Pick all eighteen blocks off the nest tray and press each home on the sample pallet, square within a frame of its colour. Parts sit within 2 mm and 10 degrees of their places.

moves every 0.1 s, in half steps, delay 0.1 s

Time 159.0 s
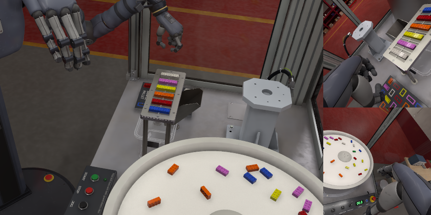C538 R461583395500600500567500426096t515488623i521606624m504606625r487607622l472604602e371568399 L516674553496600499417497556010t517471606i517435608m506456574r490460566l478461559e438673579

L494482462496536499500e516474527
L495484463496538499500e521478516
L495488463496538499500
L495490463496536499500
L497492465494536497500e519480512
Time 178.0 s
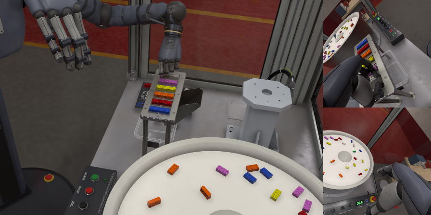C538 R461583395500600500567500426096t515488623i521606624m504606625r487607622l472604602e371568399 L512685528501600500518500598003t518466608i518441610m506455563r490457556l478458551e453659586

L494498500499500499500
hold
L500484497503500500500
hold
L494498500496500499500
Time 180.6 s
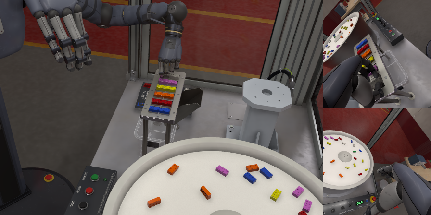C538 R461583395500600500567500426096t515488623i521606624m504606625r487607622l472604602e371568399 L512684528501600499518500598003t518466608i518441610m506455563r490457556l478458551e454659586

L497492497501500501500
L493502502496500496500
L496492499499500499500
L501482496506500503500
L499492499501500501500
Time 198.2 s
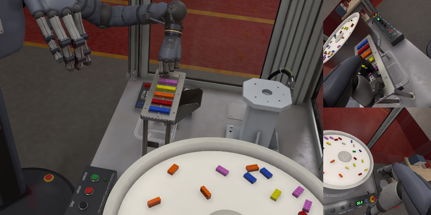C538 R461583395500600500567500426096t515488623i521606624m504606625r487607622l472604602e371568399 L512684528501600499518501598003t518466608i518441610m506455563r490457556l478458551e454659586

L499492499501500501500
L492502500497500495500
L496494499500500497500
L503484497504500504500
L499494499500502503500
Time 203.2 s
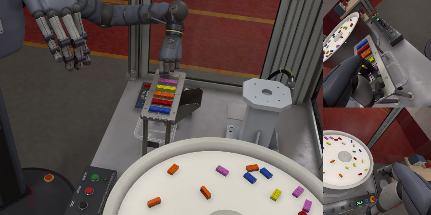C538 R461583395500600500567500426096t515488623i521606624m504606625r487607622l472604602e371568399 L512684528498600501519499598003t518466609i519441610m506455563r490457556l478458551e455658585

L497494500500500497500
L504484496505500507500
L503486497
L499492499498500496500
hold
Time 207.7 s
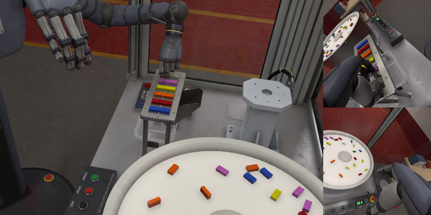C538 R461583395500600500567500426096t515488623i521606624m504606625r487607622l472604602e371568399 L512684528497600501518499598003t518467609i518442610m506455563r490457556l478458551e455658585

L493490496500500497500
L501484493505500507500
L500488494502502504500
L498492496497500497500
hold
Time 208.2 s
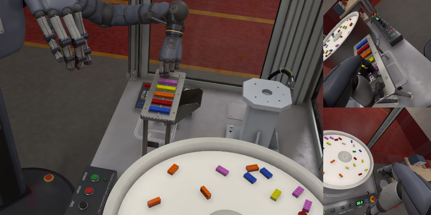C538 R461583395500600500567500426096t515488623i521606624m504606625r487607622l472604602e371568399 L512684528498600501518499598003t518467609i519442610m506455563r490457556l478458551e455658586

hold
hold
L499498499
hold
hold
hold
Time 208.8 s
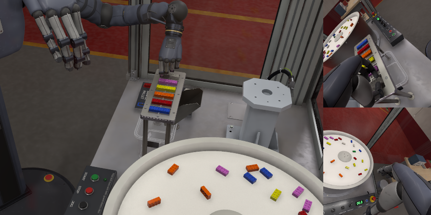C538 R461583395500600500567500426096t515488623i521606624m504606625r487607622l472604602e371568399 L512684528499600501518499598003t518467609i519442610m506455563r490457556l478458551e455658586

L500500500
hold
hold
hold
R500500500
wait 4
Lt501486492i502514492
Lt500499499i500502499
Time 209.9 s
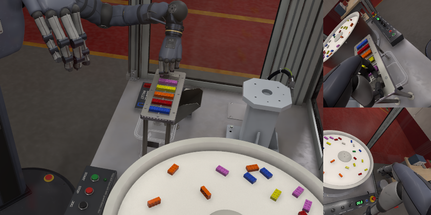C538 R461583395500600500567500426096t515488623i521606624m504606625r487607622l472604602e371568399 L512684528499600501518499598003t518466608i519441610m506455563r490457556l478458551e455658586

Lt500501500i500499500
Lt500503500i500497500
Lt500504500i500495500
Lt500507499i499492499m500501502r500501502l500501501
Lt500503499i499495499m500501506r500503503l500501504
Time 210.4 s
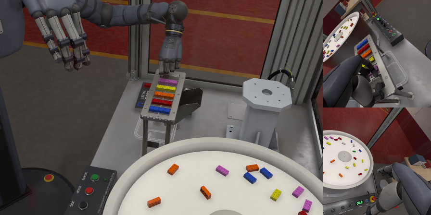C538 R461583395500600500567500426096t515488623i521606624m504606625r487607622l472604602e371568399 L513684528499600501518499598008t518470608i518438610m506455563r490457556l478458551e455658586

Lt500501499i499498499m500502507r500503504l500501503
Lt500499499i500501499m500500506r500501506l501501505
Lt500499499i500501499m500500505r500500505l501500503
L500502500m500499504r500501503l500499503
L503504500500500497500r500500502l500500502
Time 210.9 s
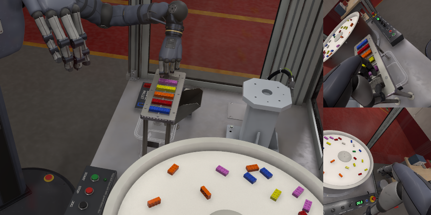C538 R461583395500600500567500426096t515488623i521606624m504606625r487607622l472604602e371568399 L512684528499600501518499598011t518472607i517435608m507457572r490460563l478460557e455658586

L504508498497500497500r500500502
L503510500490500499500
L500512503487500502500l501501501
L500510503
L500508503
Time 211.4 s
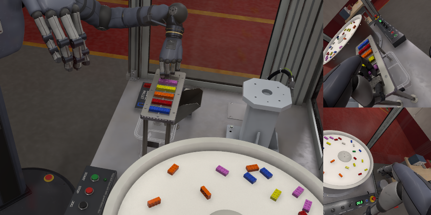C538 R460583395500600500567500426096t515488623i521606624m504606625r487607622l472604602e371568399 L513686528500600494518506598011t518471606i517434608m507456574r490460566l479461559e453660585

hold
Li500501500
Li500502500
hold
Lt500495500i501505500
hold
Li501505500
Lt500503500i501505500
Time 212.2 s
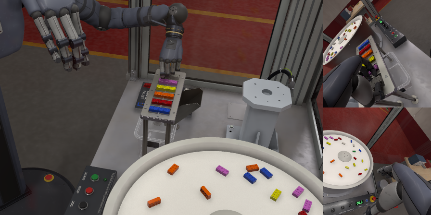C538 R460583395500600500567500426096t515488623i521606624m504606625r487607622l472604602e371568399 L513686528500600493518507598006t518468607i518437608m507456574r490460566l479461559e453660585

Li500505500
Lt500499499i500503499
Lt501489495i502510494m500500498r500499498l500500498
Lt502481490i504516489m500500497r500500497
Lt502481489i504518487m500500497r500500497l501500497
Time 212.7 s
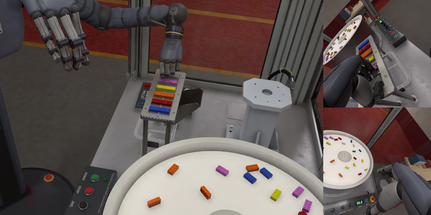C538 R460583395500600500567500426096t515488623i521606624m504606625r487607622l472604602e371568399 L513686528499600494518506598004t518467606i518441608m507456573r490460565l479461558e453660585

Lt502479488i504520486m500500497r500500497
Lm500500497r500500497l501499498
Lm500500497r500500497l500500498
Lt502480488m500500497r500500497l500500498
hold
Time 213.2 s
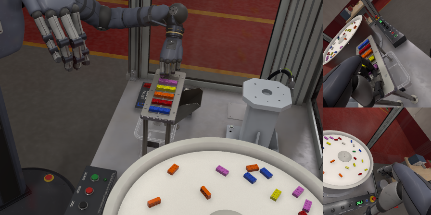C538 R461583395500600500567500426096t515488623i521606624m504606625r487607622l472604602e371568399 L513686528499600494518506598003t518466606i519440608m507456568r490460560l479460554e453660585

Lm500500497r500499498l500499498
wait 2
L497506500503502500500m500499498r499499498l500499499
L500504500507502501500
L504502498509502505500
L501500499507500504500r500498499l500499499
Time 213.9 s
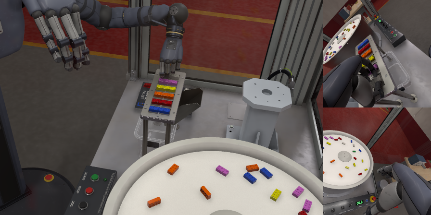C538 R461583395500600500567500426096t515488623i521606624m504606625r487607622l472604602e371568399 L513686528499600496519504598004t519466606i519440608m507455563r490459556l478459551e454660585

L494504500505500491500
L492504500505500488500
L501500499509500502500
hold
L496504499504500496500
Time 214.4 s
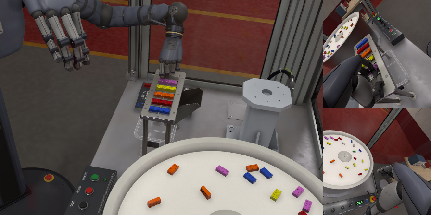C538 R460583395500600500567500426096t515488623i521606624m504606625r487607622l472604602e371568399 L513685528499600500519500598004t518467607i519441608m507455563r490457556l478458551e454659585

L494504500
L501500499504500504500
hold
L494502500501500496500
hold
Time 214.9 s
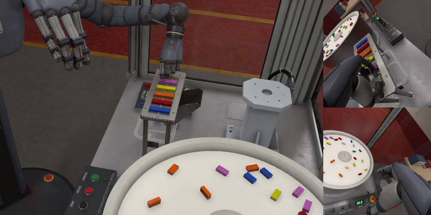C538 R461583395500600500567500426096t515488623i521606624m504606625r487607622l472604602e371568399 L513685528500600501518499598004t518467607i519441608m507455563r490457556l478458551e455658585

L501498499504500504500
L504496498505500507500
L494500500501500496500
L494500500500500492500
L501496499503500503500
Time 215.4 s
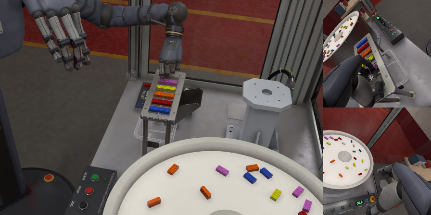C538 R461583395500600500567500426096t515488623i521606624m504606625r487607622l472604602e371568399 L513685528502600500518500598004t518467607i519441608m507455563r490457556l478458551e454659585

L504496498503500508500
L496500499501500496500t503479486
L494500500
L501496499502500504500
L504494498
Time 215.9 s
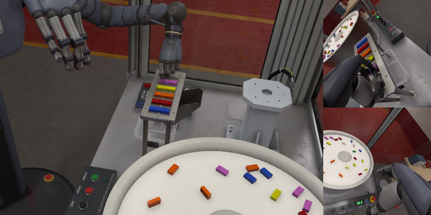C538 R461583395500600500567500426096t515488623i521606624m504606625r487607622l472604602e371568399 L513685528502600501518499598003t518467607i519441608m507455563r490457556l478458551e454659586

L494498500500500494500
hold
L501496499502500504500
L504494498
L494498500500500494500
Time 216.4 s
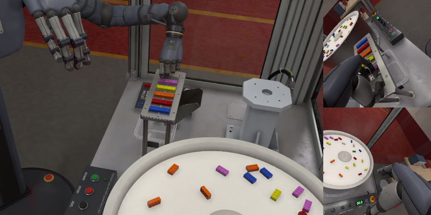C538 R461583395500600500567500426096t515488623i521606624m504606625r487607622l472604602e371568399 L513685528499600502518499598004t519467607i519441608m507455563r490457556l478458551e455658585

hold
L501496499502500504500
L503494500
L494498500498500496500
hold
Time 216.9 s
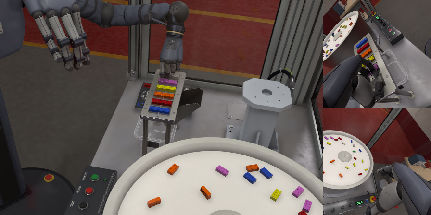C538 R461583395500600500567500426096t515488623i521606624m504606625r487607622l472604602e371568399 L513685528500600502518498598004t519467607i519441608m507455563r490457556l478458551e456658585

L501496499502500504500
L503494500
L494498500498500496500
hold
L501494499502500504500
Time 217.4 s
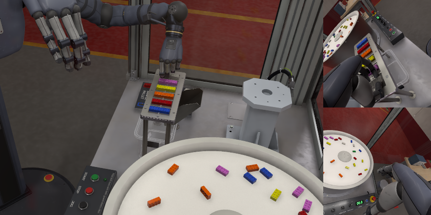C538 R461584395500600500567500426096t515488623i521606624m504606625r487607622l472604602e371568399 L513685528502600501518499598004t518467607i519441608m507455563r490457556l478458551e455658586

hold
L494498500498500496500
L493498502
L500494500502500504500
L503494500
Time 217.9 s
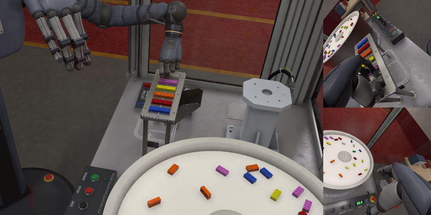C538 R461583395500600500567500426096t515488623i521606624m504606625r487607622l472604602e371568399 L513685528502600501518499598004t519467608i519441608m507455563r490457556l478458551e454658586

L494496500498500496500
L493498502497500492500
L500494500502500504500
L503494500
L494496500498500496500t502478484i503519487
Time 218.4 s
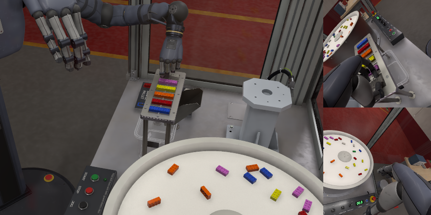C538 R461583395500600500567500426096t515488623i521606624m504606625r487607622l472604602e371568399 L513684528499600502518498598004t519467608i519441608m507455563r490457556l478458551e455658586

hold
L501494499502500504500
L504492498
L494496500500500494500
L492498500497500489500
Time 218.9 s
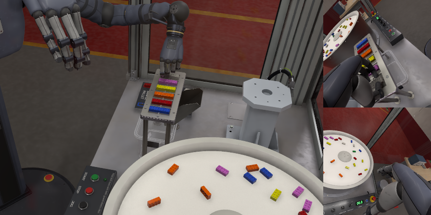C538 R461583395500600500567500426096t515488623i521606624m504606625r487607622l472604602e371568399 L513684528499600502518498598003t518467608i519441609m507455563r490457556l478458551e456657585

L496496502499500499500
L500494500502500504500
L500492500502500504500
hold
hold
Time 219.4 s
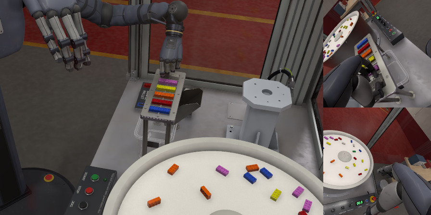C538 R461584395500600500567500426096t515488623i521606624m504606625r487607622l472604602e371568399 L513684528500600501518499598003t518466608i519441609m507455563r490457556l478458551e455658586

L497498500
hold
hold
hold
hold
